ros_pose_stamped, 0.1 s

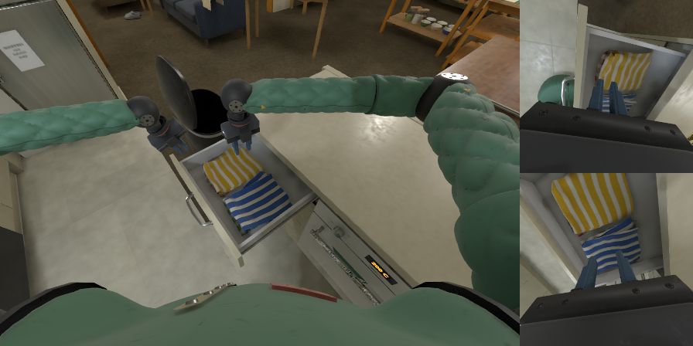R 616 61 1025, 1 0 -100, 48 -88 0, 34. L 654 287 980, 18 -23 -96, 57 -77 29, 12. Base. Head 0 55. Camera 130 3 1578, 57 0 -82, 0 -100 0
right_pose: {position: {x: 0.6160, y: 0.0608, z: 1.0252}, orientation: {x: -0.969, y: -0.246, z: -0.005, w: 0.000}}
right_gripper: {position: 0.0342}
left_pose: {position: {x: 0.6539, y: 0.2872, z: 0.9804}, orientation: {x: 0.940, y: 0.308, z: 0.048, w: 0.137}}
left_gripper: {position: 0.0117}
base: {forward: 0.0000, left: 0.0000, turn_left: 0.000}
head: {pan: -0.002, tilt: 0.959}

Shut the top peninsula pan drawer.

right_pose: {position: {x: 0.6162, y: 0.0229, z: 1.0397}, orientation: {x: -0.975, y: -0.220, z: -0.004, w: 0.000}}
right_gripper: {position: 0.0362}
left_pose: {position: {x: 0.6350, y: 0.3075, z: 0.9694}, orientation: {x: 0.929, y: 0.308, z: 0.063, w: 0.194}}
base: {forward: 0.0001, left: 0.0000, turn_left: -0.001}
